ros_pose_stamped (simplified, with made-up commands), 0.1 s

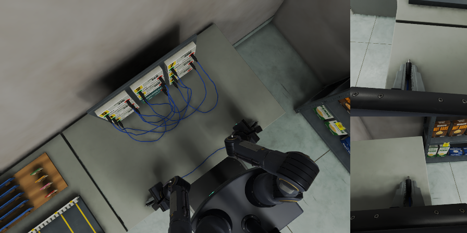R 324 -281 19, 2 -71 -71, -100 -3 0, 11. L 326 304 19, 2 71 -71, 100 -3 0, 10. Base. Camera 436 59 1260, 11 -6 -99, -60 -80 -2
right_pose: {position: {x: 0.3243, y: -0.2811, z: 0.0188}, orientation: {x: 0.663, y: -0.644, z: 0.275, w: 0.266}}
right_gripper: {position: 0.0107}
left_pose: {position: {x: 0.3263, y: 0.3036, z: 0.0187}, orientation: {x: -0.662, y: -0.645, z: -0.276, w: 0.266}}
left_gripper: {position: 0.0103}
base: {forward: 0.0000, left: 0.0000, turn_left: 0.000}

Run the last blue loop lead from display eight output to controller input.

right_pose: {position: {x: 0.3272, y: -0.2790, z: 0.0473}, orientation: {x: 0.690, y: -0.612, z: 0.286, w: 0.258}}
right_gripper: {position: 0.0000}
left_pose: {position: {x: 0.3285, y: 0.2948, z: 0.0470}, orientation: {x: -0.689, y: -0.615, z: -0.286, w: 0.254}}
left_gripper: {position: 0.0000}
